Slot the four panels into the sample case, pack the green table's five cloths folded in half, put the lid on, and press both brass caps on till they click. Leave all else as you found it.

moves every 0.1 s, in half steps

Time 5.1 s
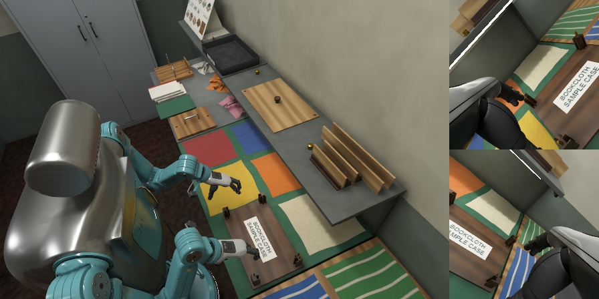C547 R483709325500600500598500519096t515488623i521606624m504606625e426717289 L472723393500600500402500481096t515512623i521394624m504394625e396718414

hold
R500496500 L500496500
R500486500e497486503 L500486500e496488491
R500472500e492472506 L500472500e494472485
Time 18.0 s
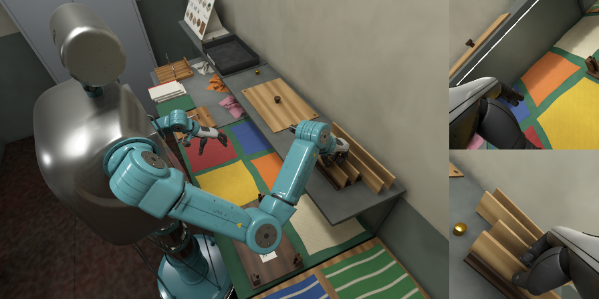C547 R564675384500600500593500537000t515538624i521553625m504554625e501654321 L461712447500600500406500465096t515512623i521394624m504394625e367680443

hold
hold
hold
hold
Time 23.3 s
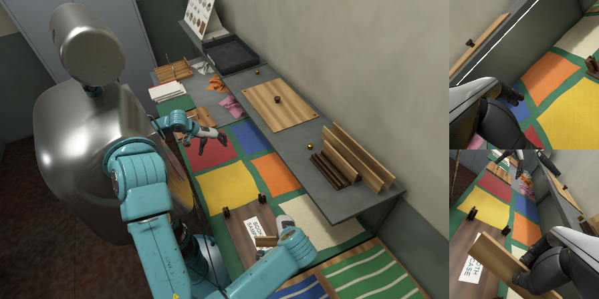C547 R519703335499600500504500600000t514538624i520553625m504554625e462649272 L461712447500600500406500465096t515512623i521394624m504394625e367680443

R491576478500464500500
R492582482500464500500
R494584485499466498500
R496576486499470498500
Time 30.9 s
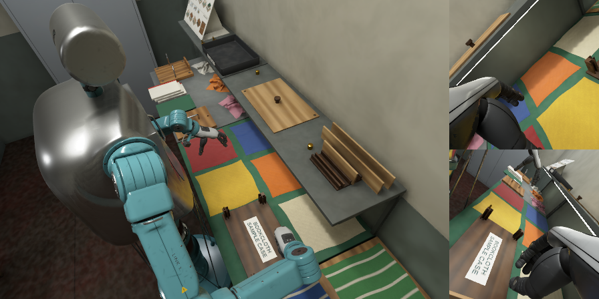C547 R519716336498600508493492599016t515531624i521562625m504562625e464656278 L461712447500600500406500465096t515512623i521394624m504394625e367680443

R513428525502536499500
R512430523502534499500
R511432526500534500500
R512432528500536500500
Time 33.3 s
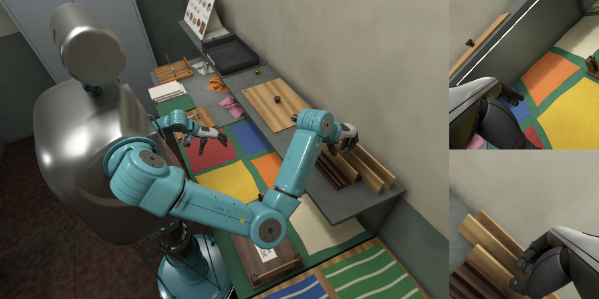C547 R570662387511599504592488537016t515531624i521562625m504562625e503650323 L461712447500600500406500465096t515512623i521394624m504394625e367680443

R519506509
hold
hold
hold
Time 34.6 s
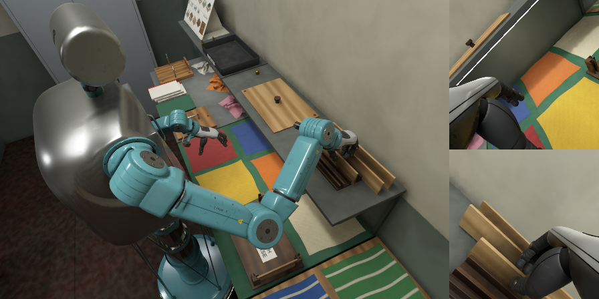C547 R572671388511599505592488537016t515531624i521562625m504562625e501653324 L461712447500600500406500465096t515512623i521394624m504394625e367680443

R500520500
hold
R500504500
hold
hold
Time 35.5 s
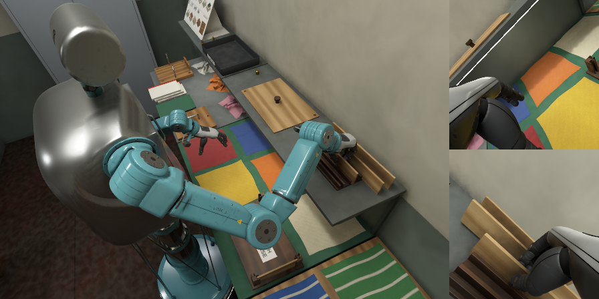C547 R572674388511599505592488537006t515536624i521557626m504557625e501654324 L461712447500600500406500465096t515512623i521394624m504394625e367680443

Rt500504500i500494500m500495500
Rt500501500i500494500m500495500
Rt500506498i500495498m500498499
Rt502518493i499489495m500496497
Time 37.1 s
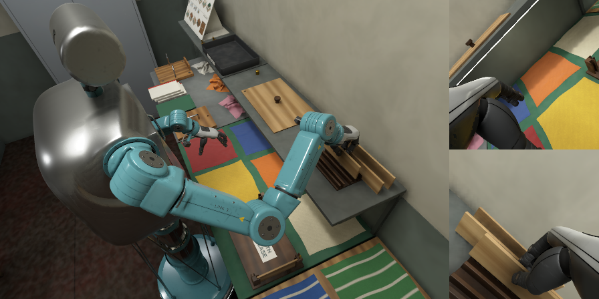C547 R572665388511599505592488537000t515538624i520553626m505554625e503651325 L461712447500600500406500465096t515512623i521394624m504394625e367680443

R488458496
R461466490500496500500
R436478486500490500500
R415492479500486500500
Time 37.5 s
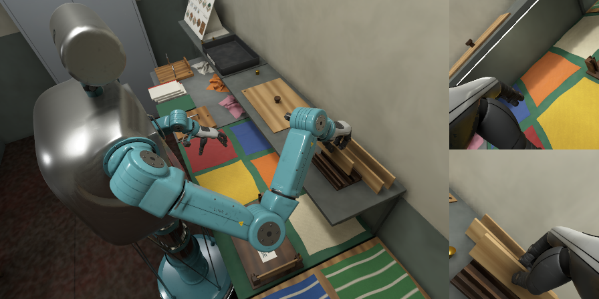C547 R562659386511599505590487541000t515538624i520553626m505554625e503651321 L461712447500600500406500465096t515512623i521394624m504394625e367680443

R406500477500484500500
R403504476498484501500
R404506477499482503500
R404512482499480503500
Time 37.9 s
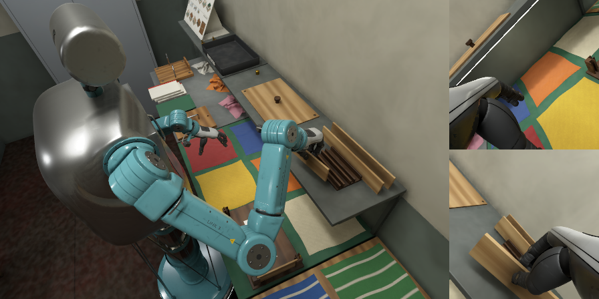C547 R542659381511599507584487552000t515538624i520553626m505554625e496655310 L461712447500600500406500465096t515512623i521394624m504394625e367680443

R405520486499476503500
R413532495499472503500
R425540503501468502500
R440548512501466502500
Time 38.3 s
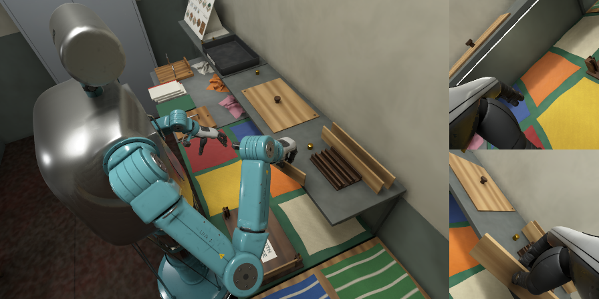C547 R524666381509599509571487569000t515538624i520553626m505554625e487659301 L461712447500600500406500465096t515512623i521394624m504394625e367680443

R453550517500464500500
R458552520500464500500
R459552521501466502500
R459552521501466502500
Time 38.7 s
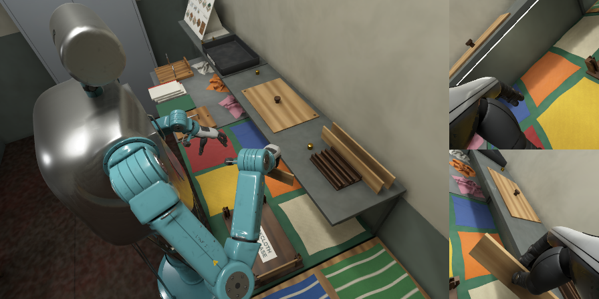C547 R515677386506599511551488585000t515539624i520553626m505554625e482660296 L461712447500600500406500465096t515512623i521394624m504394625e367680443

R460550519500466500500
R460550519500466500500
R461552521500466500500
R461552521500466500500
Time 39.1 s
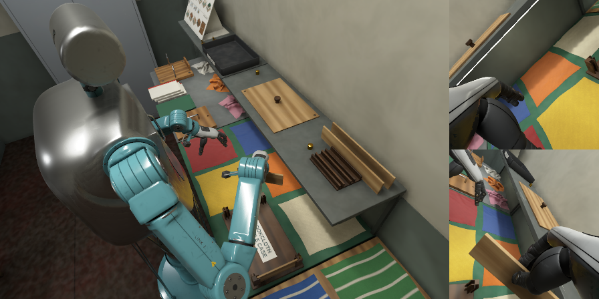C547 R506688390504599512528488595000t515539624i520553626m505554625e479661294 L461712447500600500406500465096t515512623i521394624m504394625e367680443

R461554521501466502500
R463560520501466502500
R466566518500466500500
R468574518500466500500
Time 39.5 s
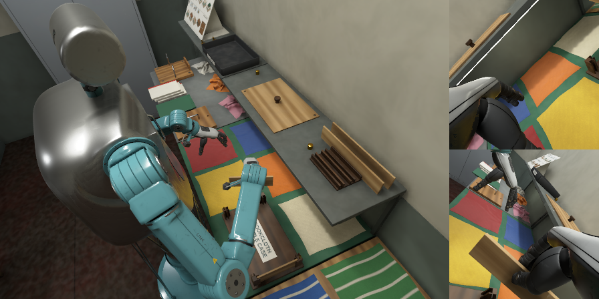C547 R499702394501599512503488599000t515539624i520553626m505554625e479662296 L461712447500600500406500465096t515512623i521394624m504394625e367680443

R470580517500466500500
R473586518500466500500t504527488m500491495
R475588517500466500500
R478582514500470500500
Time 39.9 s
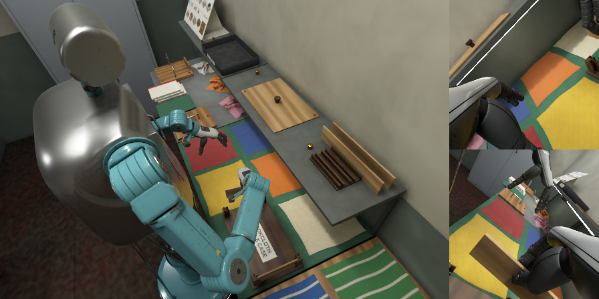C547 R492721398497599511478488597000t515538624i520553626m504554625e479665302 L461712447500600500406500465096t515512623i521394624m504394625e367680443

R479570513500474500500
R485554511500480500500
R490536506502486499500
R494518502500492500500
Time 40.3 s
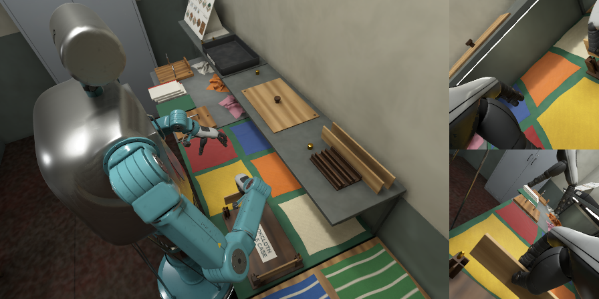C547 R489731400496599512465488593000t515538624i520553626m504554625e479668308 L461712447500600500406500465096t515512623i521394624m504394625e367680443

R498506501
hold
hold
R501510502499498498500
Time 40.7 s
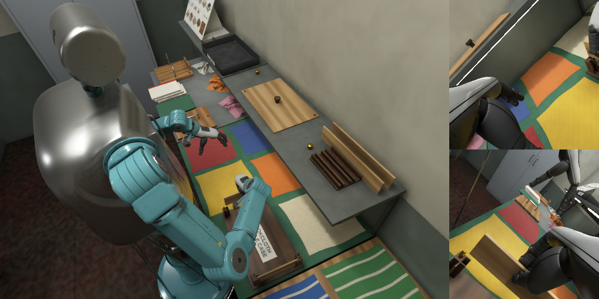C547 R490732400496599511465488593000t515538624i520553626m504554625e479668309 L461712447500600500406500465096t515512623i521394624m504394625e367680443

R501520502497496499500
R501526502497498499500
R501524502
R500516500
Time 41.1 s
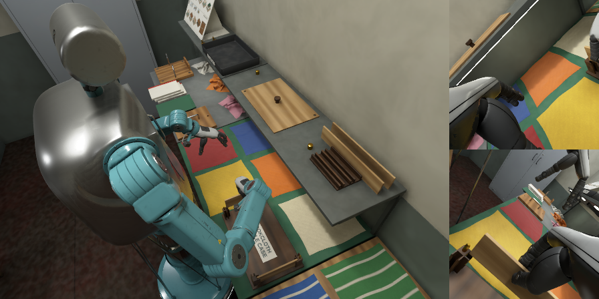C547 R490737400496599510463490592000t515538624i520553626m504554625e479669311 L461712447500600500406500465096t515512623i521394624m504394625e367680443

hold
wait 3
R499502498
R499504498
R500506500
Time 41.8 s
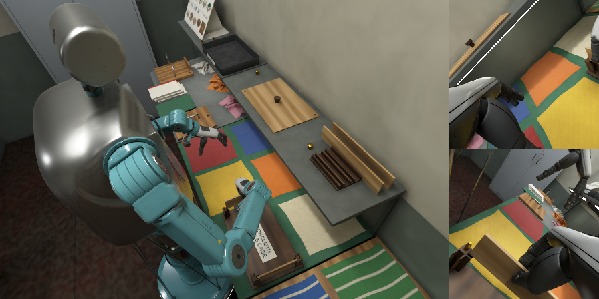C547 R490737400496599510463490592000t515538624i520553626m504554625e478670311 L461712447500600500406500465096t515512623i521394624m504394625e367680443

R499508503
R498508501
R500510500
R500510500
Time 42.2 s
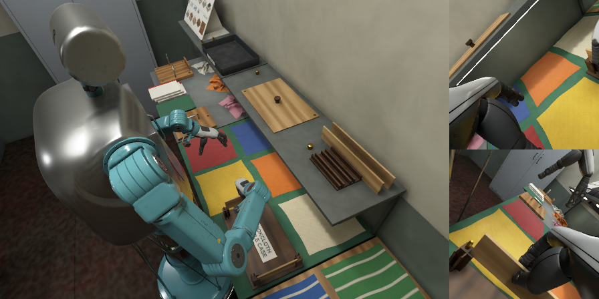C547 R489739400496599510463490592000t515538624i520553626m504554625e478670312 L461712447500600500406500465096t515512623i521394624m504394625e367680443

R500506500
hold
hold
hold
R500504500
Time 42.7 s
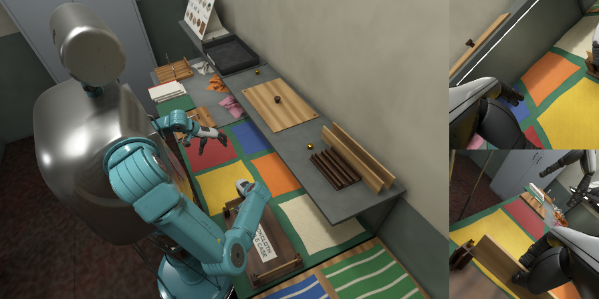C547 R489740400496599510463490592000t515538624i520553626m504554625e478670313 L461712447500600500406500465096t515512623i521394624m504394625e367680443

R500510500
R500518500
R500522500
R500524500
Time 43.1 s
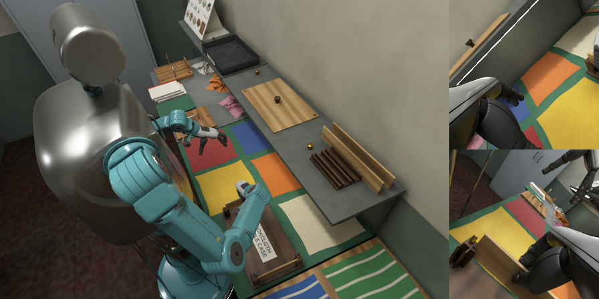C547 R489744400496599510463490592000t515538624i520553626m504554625e477671314 L461712447500600500406500465096t515512623i521394624m504394625e367680443

R500526500
R500526500
R500526500
R500524500
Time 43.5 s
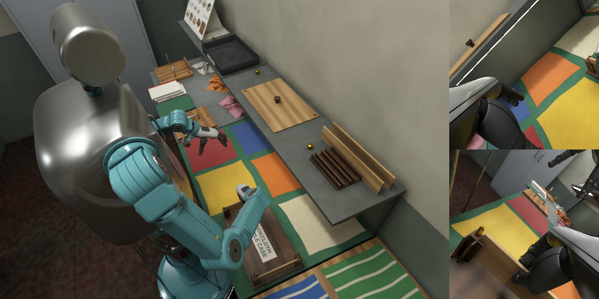C547 R489749400496599510463490592000t515538624i520553626m504554625e476672317 L461712447500600500406500465096t515512623i521394624m504394625e367680443

R500522500
R502516499
R502510499
hold
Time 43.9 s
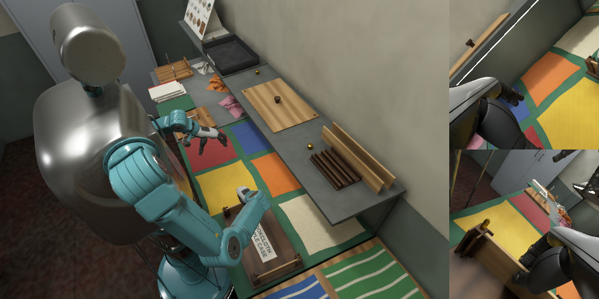C547 R490753400496599510463489592000t515538624i520553626m504554625e475673319 L461712447500600500406500465096t515512623i521394624m504394625e367680443

R500502500
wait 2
Rt502514495i500490496m500496498
Rt499500500i500499500m500499500
Rt500499500i500501500m500501500
Rt500499500i499502500m500502500
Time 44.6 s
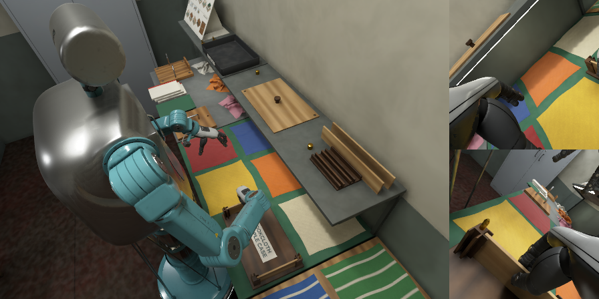C547 R490753400496599510463490592003t515536624i520555626m504555625e475673319 L461712447500600500406500465096t515512623i521394624m504394625e367680443

Rt500499500i500502500m500503500
R500502500t500498500i500503500m500503500
Rt500494500i500508500m500506500
Rt500495500i500506500
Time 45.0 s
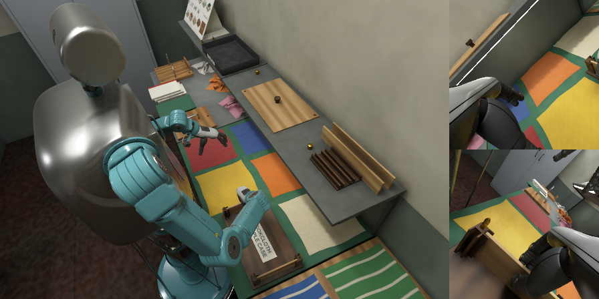C547 R490753400496599510463490592012t515533624i520560626m504559625e475673319 L461712447500600500406500465096t515512623i521394624m504394625e367680443

Rt500497500
hold
Ri501500499
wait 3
R500482500
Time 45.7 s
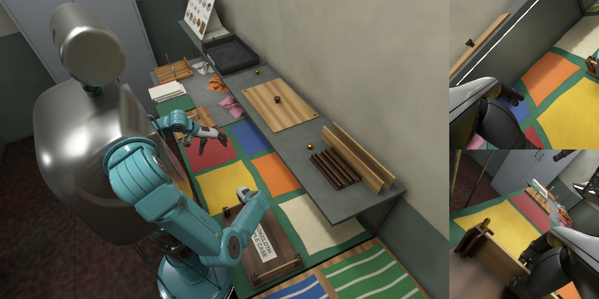C547 R490753400496599510463490592016t515531624i521562625m504562625e475673319 L461712447500600500406500465096t515512623i521394624m504394625e367680443

R500460500
R500436500
R501420497500502500500
R508408494500512500500
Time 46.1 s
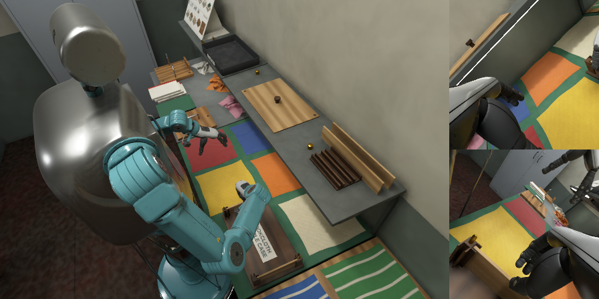C547 R490740400497599510464490593016t515531624i521562625m504562625e478670312 L461712447500600500406500465096t515512623i521394624m504394625e367680443

R516406491501520502500
R521412489501528502500
R524422486500534500500
R528426484500536500500
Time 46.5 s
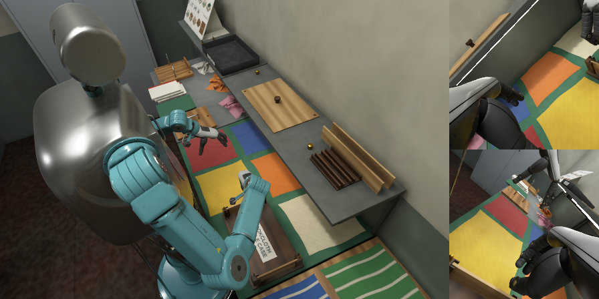C547 R494722397499599510483490598016t515531624i521562625m504562625e479666303 L461712447500600500406500465096t515512623i521394624m504394625e367680443

R528428484501534502500
R526430485501534502500
R526432485500536500500
R528432484500536500500e490500487
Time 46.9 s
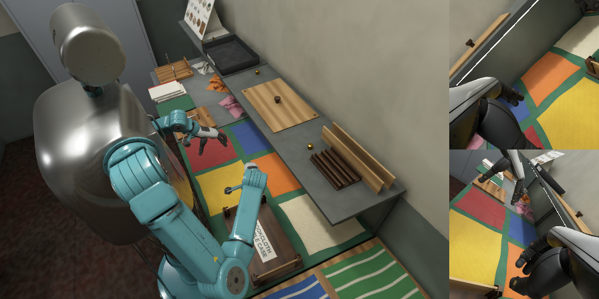C547 R500706394501599511509489599016t515531624i521562625m504562625e478663297 L461712447500600500406500465096t515512623i521394624m504394625e367680443

R530432483500536500500
R532432484500536500500
R537434485500536500500
R543436484500534500500
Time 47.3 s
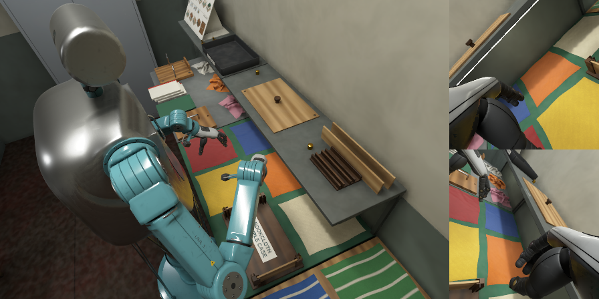C547 R507692390504599510535489593016t515531624i521562625m504562625e478663296 L461712447500600500406500465096t515512623i521394624m504394625e367680443

R546438485500534500500
R550438485500534500500
R552438485499536498500
R554438484499536498500
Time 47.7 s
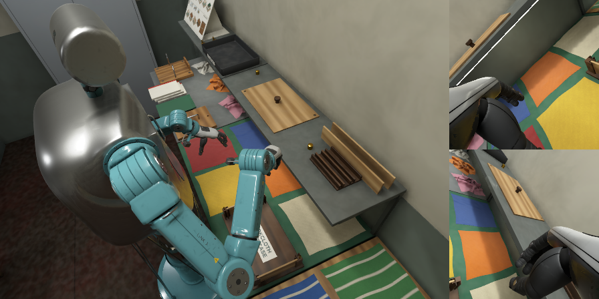C547 R518678387507599509558489581016t515531624i521562625m504562625e482662299 L461712447500600500406500465096t515512623i521394624m504394625e367680443

R554438484500534500500
R554438484500534500500
R557442485499536498500
R570446490501534497500
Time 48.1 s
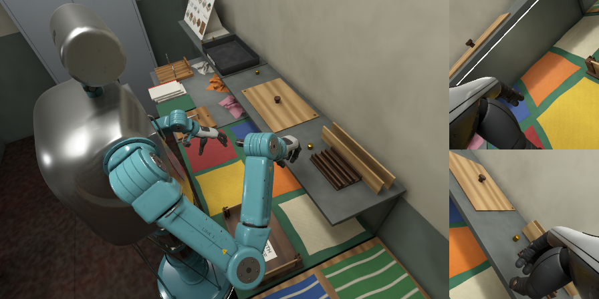C547 R530665383509599507577488563016t515531624i521562625m504562625e490659305 L461712447500600500406500465096t515512623i521394624m504394625e367680443

R582454498502530499500
R592470507500526500500
R598486516499520498500
R600496521499514498500
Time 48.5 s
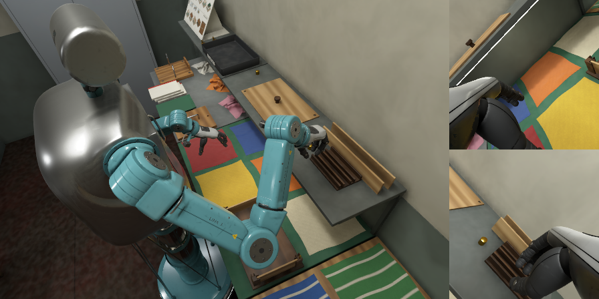C547 R549658384510599506588488547016t515531624i521562625m504562625e499654315 L461712447500600500406500465096t515512623i521394624m504394625e367680443

R600502526499510498500
R600504526499510498500
R597508524499510498500
R587510522501508497500
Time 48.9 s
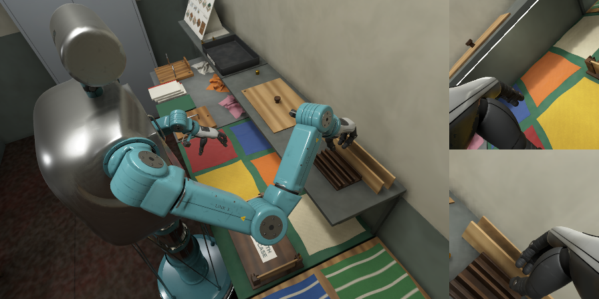C547 R570659389510599504591489540016t515531624i521562625m504562625e505648326 L461712447500600500406500465096t515512623i521394624m504394625e367680443

R573516519501506497500
R546524511501504497500
R519532505
R504534500
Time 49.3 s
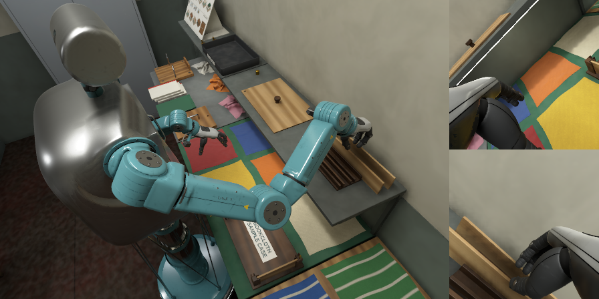C547 R581663392510599505592489536016t515531624i521562625m504562625e507646332 L461712447500600500406500465096t515512623i521394624m504394625e367680443

R500534500
R501532502
R498530501
R500528500
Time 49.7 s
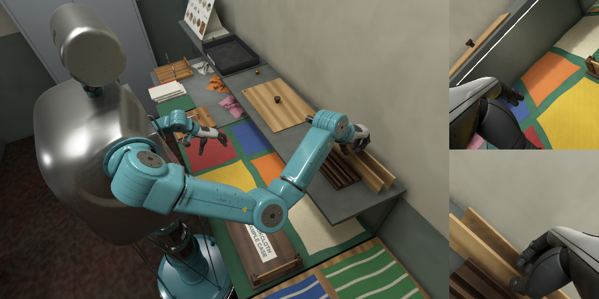C547 R581670392511599505592488537016t515531624i521562625m504562625e505649331 L461712447500600500406500465096t515512623i521394624m504394625e367680443

R500524500
R500518500
R500512500
hold
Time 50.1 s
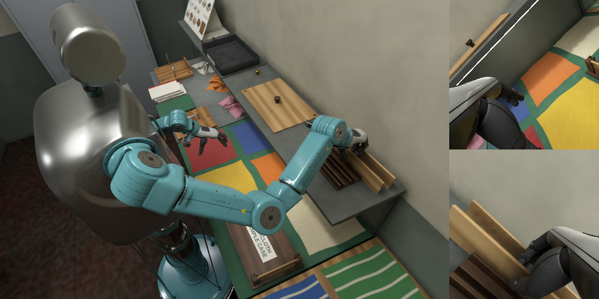C547 R581674392511599505592488537016t515531624i521562625m504562625e504650331 L461712447500600500406500465096t515512623i521394624m504394625e367680443

hold
hold
R502500499t500505500i500496500m500495500
R503500501
R503500501t500505500m500495500
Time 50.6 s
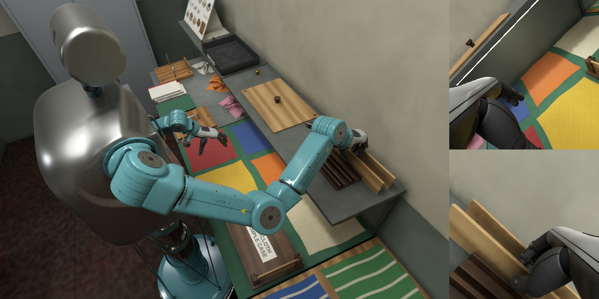C547 R581674392511599505592488537010t515534624i521560625m504559625e504650331 L461712447500600500406500465096t515512623i521394624m504394625e367680443

Rt500505500i500496500m501495500
Rt500505500i500496500m500495500
Rt500505500i500496500m500495500
Rt500500499i500496500m500500499
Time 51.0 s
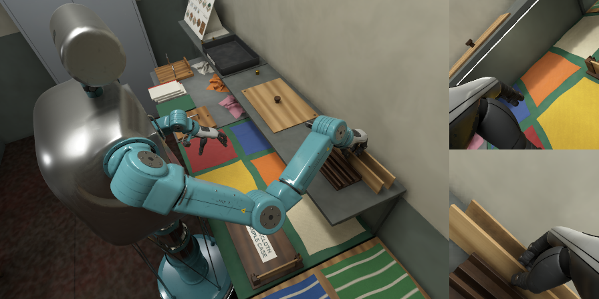C547 R581674392511599505592488537003t515537625i521556625m504555626e504650331 L461712447500600500406500465096t515512623i521394624m504394625e367680443

Rt500507498i500498499m501497498
Rt502518493i499491496m501494496
Rt503528488i499486493m501490496
R500498500t504529487i498483492m500489495
